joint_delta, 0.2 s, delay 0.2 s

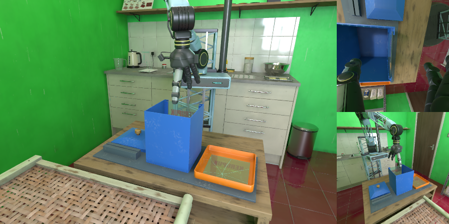R joints 37 34 43 98 -22 64 -150, 693 -55 276, -11 4 -99, -95 29 12, 152, tips 0 -91 177, 30 121 159, 0 90 178, -30 122 159. Torso joints 502. Camera 1532 -20 470, -94 -11 -33, -12 99 0

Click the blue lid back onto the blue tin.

R508490498511478495475493t500507499i500504497m500492500r500502498
